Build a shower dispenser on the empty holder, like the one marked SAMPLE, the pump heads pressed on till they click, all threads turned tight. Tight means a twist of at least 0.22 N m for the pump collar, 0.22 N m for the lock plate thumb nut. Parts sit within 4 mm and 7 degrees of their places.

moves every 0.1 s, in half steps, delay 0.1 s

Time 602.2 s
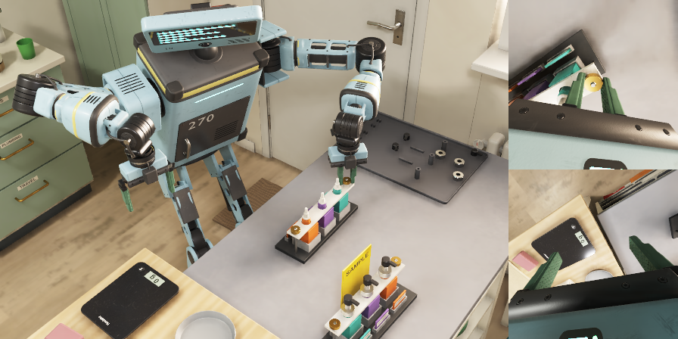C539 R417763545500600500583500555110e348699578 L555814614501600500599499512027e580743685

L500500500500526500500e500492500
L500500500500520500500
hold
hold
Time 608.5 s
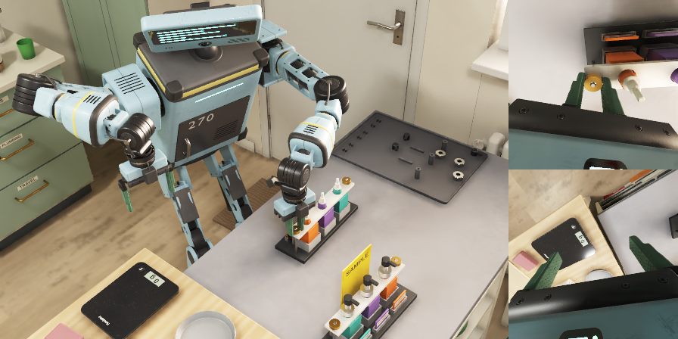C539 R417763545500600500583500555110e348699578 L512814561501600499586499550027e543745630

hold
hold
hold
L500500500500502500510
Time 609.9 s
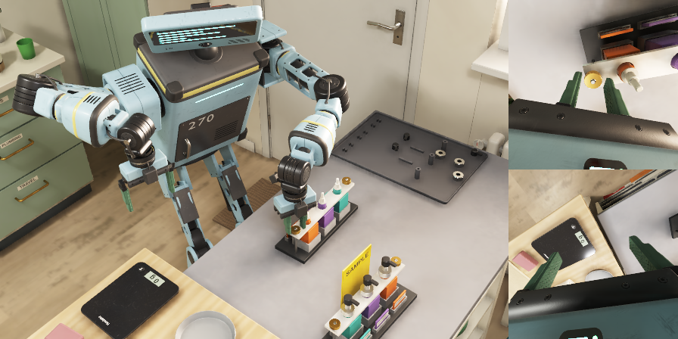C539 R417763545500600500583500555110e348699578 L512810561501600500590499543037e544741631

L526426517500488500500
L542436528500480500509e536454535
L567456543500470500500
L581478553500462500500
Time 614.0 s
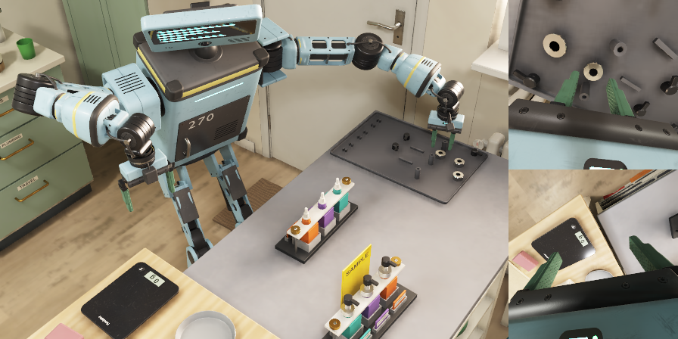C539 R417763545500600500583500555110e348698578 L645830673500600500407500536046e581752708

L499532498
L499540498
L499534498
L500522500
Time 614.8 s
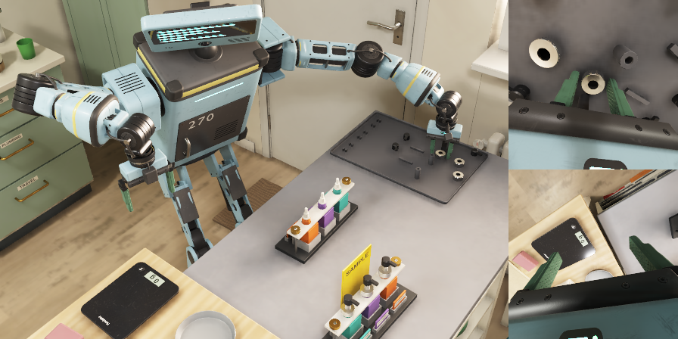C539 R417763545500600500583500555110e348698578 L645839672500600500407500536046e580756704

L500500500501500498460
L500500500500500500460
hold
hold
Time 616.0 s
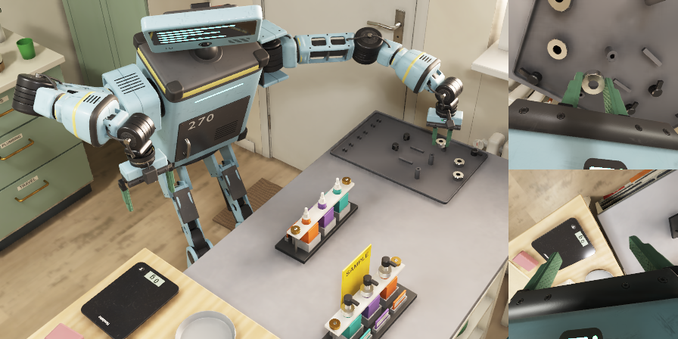C539 R417763545500600500583500555110e348699578 L642822668501600500404501529033e581748710

L440448438500462500500
L432462428500458500500
L429474423500454500500
L426480422499452502500
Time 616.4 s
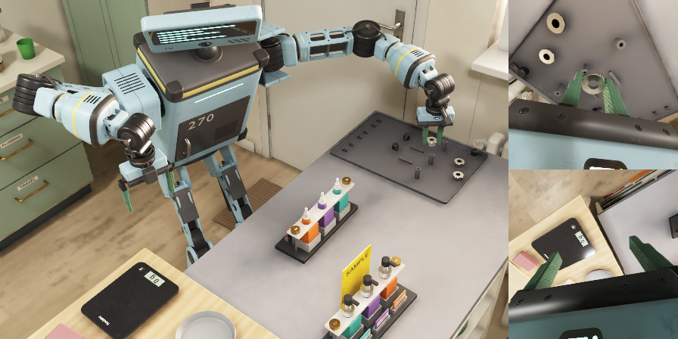C539 R417763545500600500583500555110e348699578 L626811653501600500400501496033e580742713

L425482424499452502500e503484474
L425486426499452502500e502482469
L423486426500452500500e502482463
L423486426500452500500
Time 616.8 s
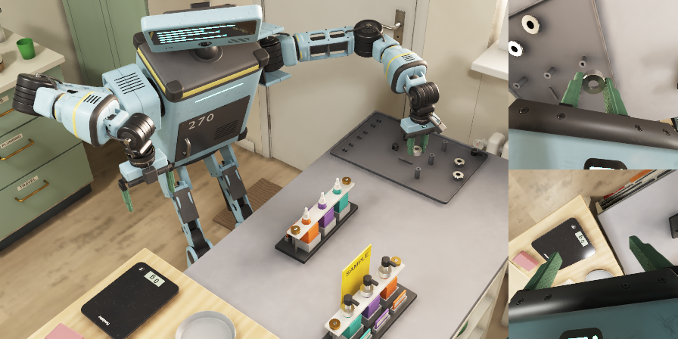C539 R417763545500600500583500555110e348698578 L610808636501600500408501461033e581739706

L420484427498452499500
L420486429499452502500
L420484429499452502500
L419486431500452500500e495482443
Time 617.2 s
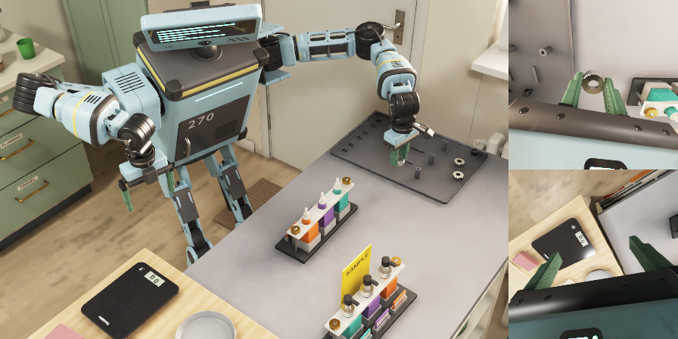C539 R417763545500600500583500555110e348698578 L594805622500600500425500434033e581737699

L419484433498452499500e492478438
L416482434498452501500
L416482434499452502500
L414484436500452500500
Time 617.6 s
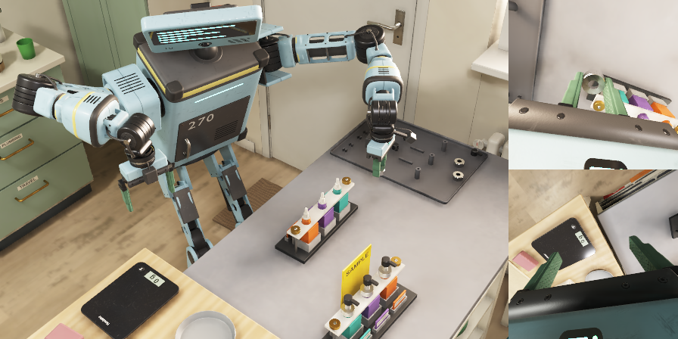C539 R417763545500600500583500555110e348699578 L576801608501600499453500412033e579733686

L413486438500452500500
L411486439500452500500e472478433
L410484441499452502500
L410482443498452501500
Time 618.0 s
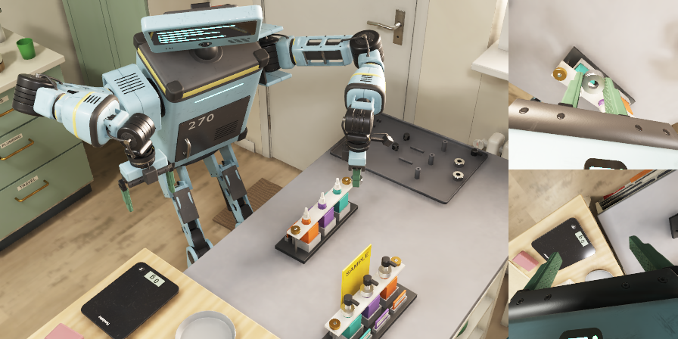C539 R417763545500600500583500555110e348699578 L554797593501600500492500400033e572728666

L409486445500452500500
L410486443500452500500
L412488443500454500500
L416492449498456501500
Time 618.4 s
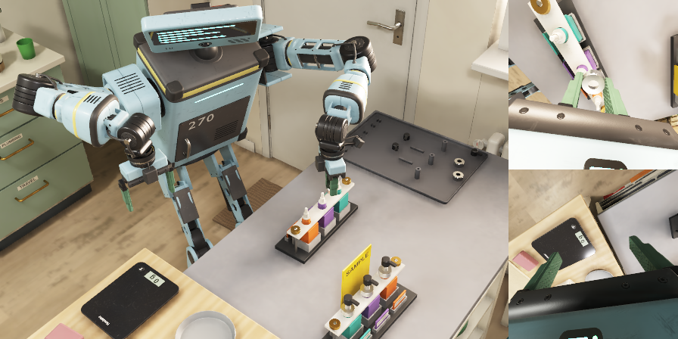C539 R417763545500600500583500555110e348699578 L537795582501600500523500403033e565726655

L423500455498460501500
L443506464500470500500e456494455
L461512475500480500500
L479512486500490500500
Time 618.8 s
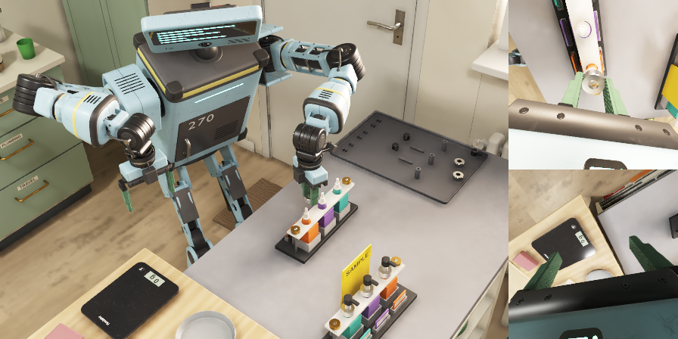C539 R417763545500600500583500555110e348699578 L522795572501600500549499413033e553725641

L491514494500496500500
L499512498
L500508500
hold
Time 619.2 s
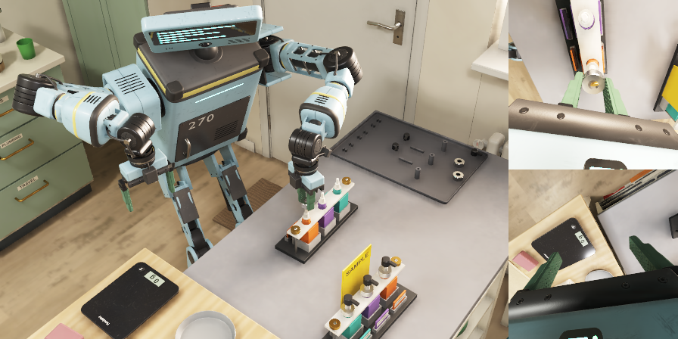C539 R417763545500600500583500555110e348699578 L520798571501600500551499414033e552727640

hold
L499512502
L497526503499498502500
L498540501
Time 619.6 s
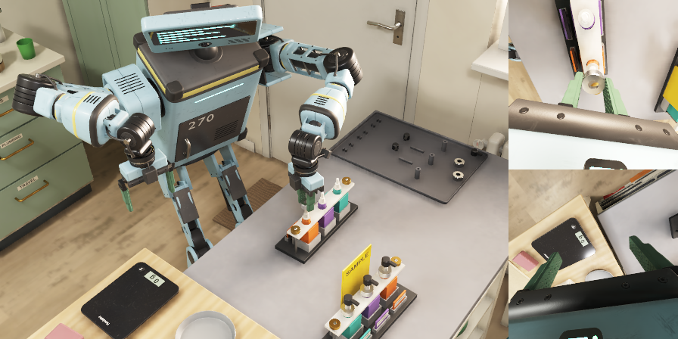C539 R417763545500600500583500555110e348699578 L520801572501600500551499414033e552728640

L500546500
L500540500
L500528500
L501520498
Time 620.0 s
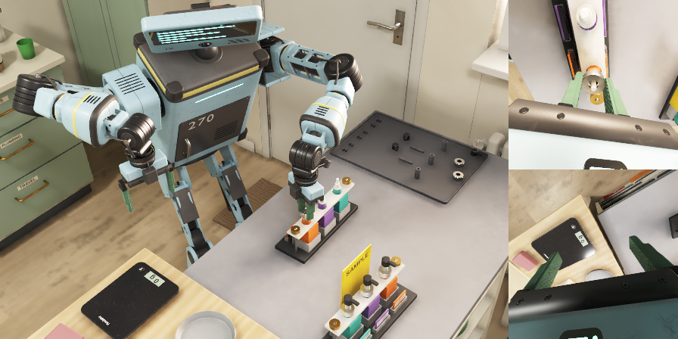C539 R417763545500600500583500555110e348699578 L520809572500600500551500414033e552732639

L501514498
L499508498
hold
hold
L500502500500526500500
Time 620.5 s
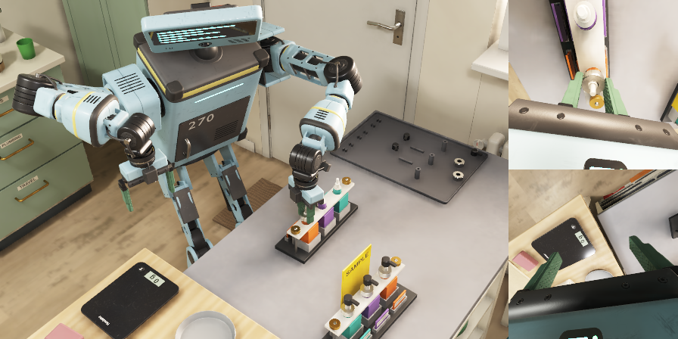C539 R417763545500600500583500555110e348699578 L520810572500600500551500414033e552733638

L500502500500556500500
L500502500499582498500
L500502500498602499500
L500502500500612500500
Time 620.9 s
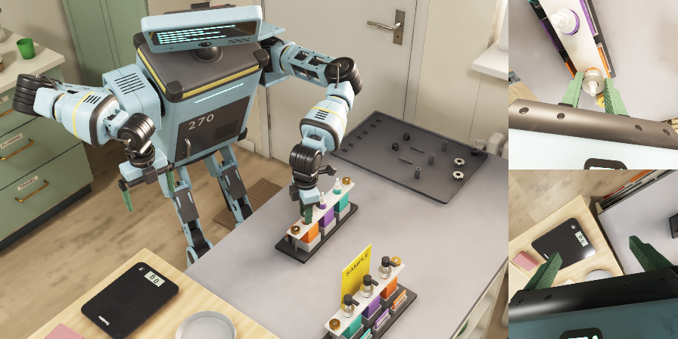C539 R417763545500600500583500555110e348699578 L520811572501600500507500400033e553735638

L500502500500614500500
L500502500500614500500e502508501
L501502498500614500500
L501502498500612500500
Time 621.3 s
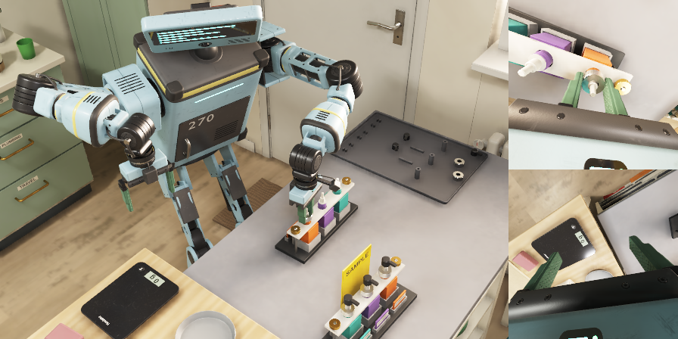C539 R417763545500600500583500555110e348699578 L520811572500600500430500429033e553738639

L501502498501612498500
L499502498501612498500
L499502498500612500500e500504500
L499502498500612500500
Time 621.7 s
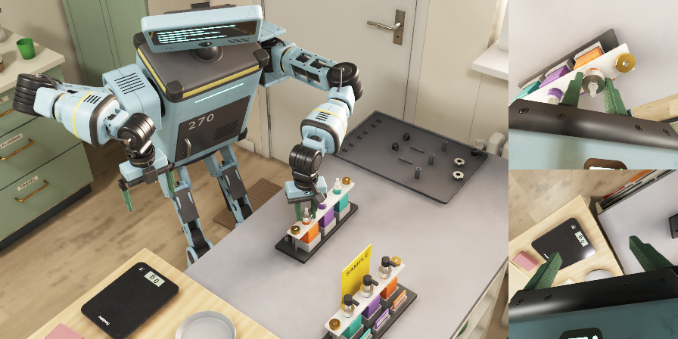C539 R417763545500600500583500555110e348699578 L520811572501600500400501505033e553739639

L499502498500612500500
L499502498500612500500
L497502497500612500500
L497502497500614500500e500504500
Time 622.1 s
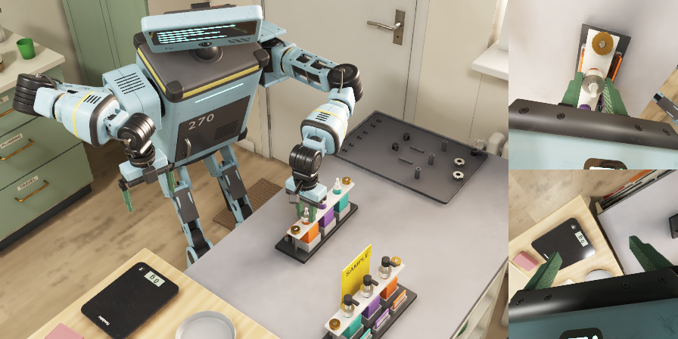C539 R417763545500600500583500555110e348699578 L520811572501600500437501578033e554741639

L497502497500614500500
L497502497500612500500
L496502499500612500500
L496502499500612500500
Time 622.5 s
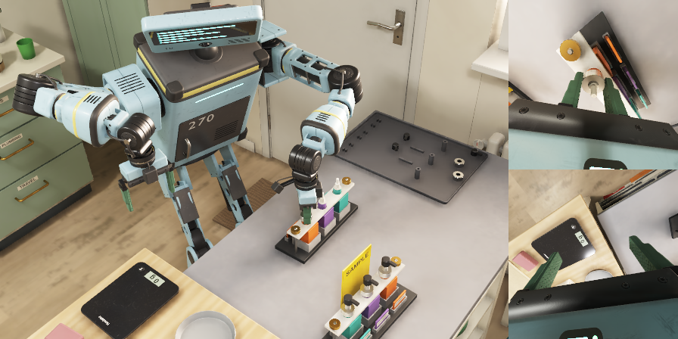C539 R417763545500600500583500555110e348699578 L521811572502600500517500599033e554742639

L496502499500612500500e500500500
L496502499500614500500
L496502499500614500500
L496502499502612499500
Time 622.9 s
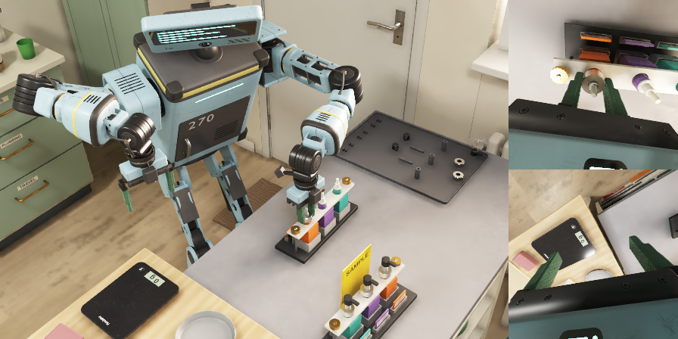C539 R417763545500600500583500555110e348699578 L520811571501600499585500552033e554743639

L496502501501608498500
L498502501500592500500
L498502501500568500500
L498502501500538500500
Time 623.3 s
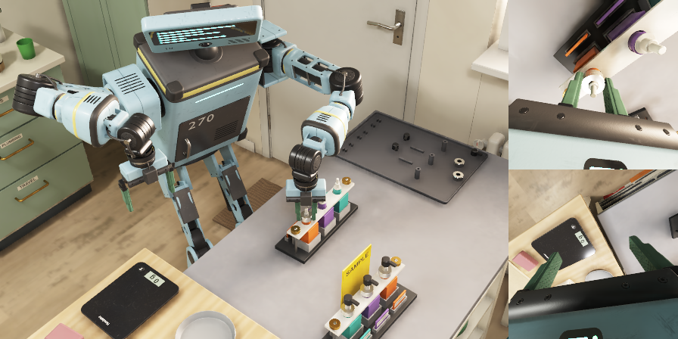C539 R417763545500600500583500555110e348699578 L520811571501600499598499482033e555744640

hold
hold
hold
L498502499502474501510
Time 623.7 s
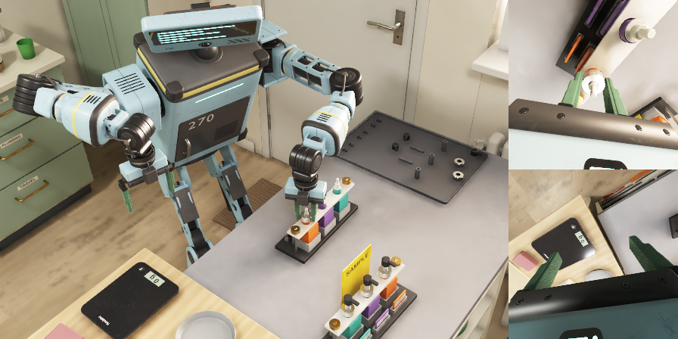C539 R417763545500600500583500555110e348699578 L520811571501600499596499472033e555744640

L498502499502444501509e495492497
L500500500500416500500
L500498500500398500500
L499500502500390500500
